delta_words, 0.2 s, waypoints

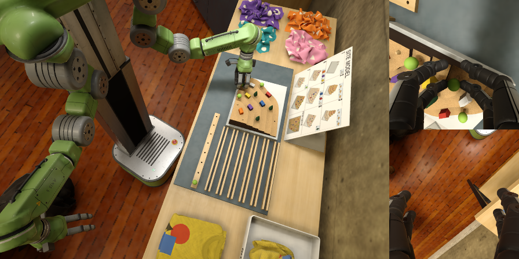R -394 807 18, 0 100 0, 91 0 41, 126, tips 18 -74 147, 18 74 147, -18 74 147, -18 -74 147. L 241 935 693, -1 95 -32, -3 32 95, 17, tips 19 17 146, 18 -17 146, -18 -17 147, -18 17 147. Base. Camera 1028, 1 90 43, 100 -1 0

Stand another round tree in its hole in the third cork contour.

R right 0 L left 1 down 4 away 1 tipright 2 open 1i500500500m500504498r500496499 B500500500
